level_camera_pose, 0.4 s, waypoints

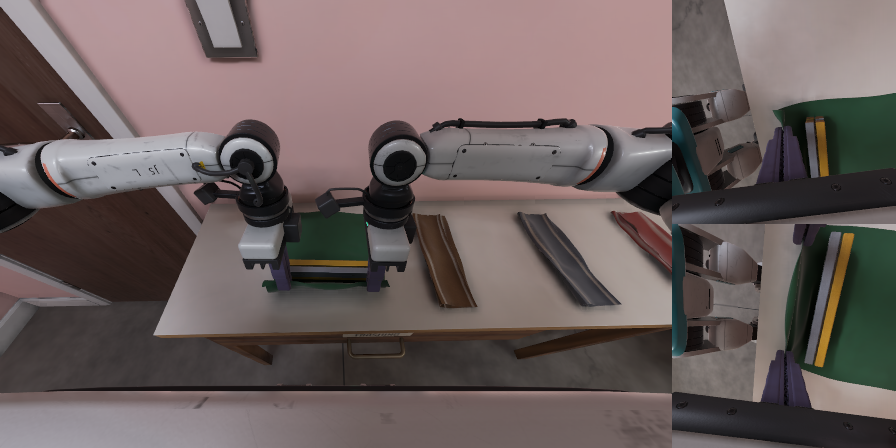R 72 411 175, 1 98 -20, 1 20 98, 2. L -100 411 178, 0 98 -21, 1 21 98, 2. Base. Head 0 52. Camera 1273, 0 79 61, 100 0 0
R518603294501598480501520598002 L475603295500598479501521598002 B500500500 E500500

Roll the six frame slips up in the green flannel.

R518601299501596471501529596004 L475601300500596471501529596003
